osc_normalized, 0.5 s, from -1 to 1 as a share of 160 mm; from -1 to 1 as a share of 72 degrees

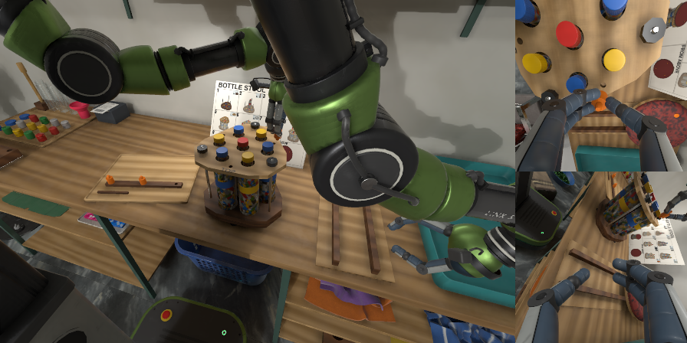R 231 -566 178, 41 74 -54, 63 19 75, 32, tips 0 -25 145, 12 24 147, -12 24 147. L 461 -257 270, -9 1 -100, 98 -18 -9, 9, tips 0 14 143, 12 -9 145, -12 -15 146. Base. Camera -124 -343 604, 74 18 -64, 24 -97 0

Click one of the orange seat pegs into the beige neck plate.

[0.000, 0.000, 0.000, 0.000, 0.000, 0.000, 0.50, 0.000, 0.000, 0.000, 0.000, 0.000, 0.000, 0.000, 0.000, 0.000, 0.012, 0.055, -0.062, 0.000, 0.000, 0.000, 1.00, 0.000, 0.000, 0.000, 0.000, 0.000, 0.000, 0.000, 0.000, 0.000, 0.000, 0.000, 0.000]
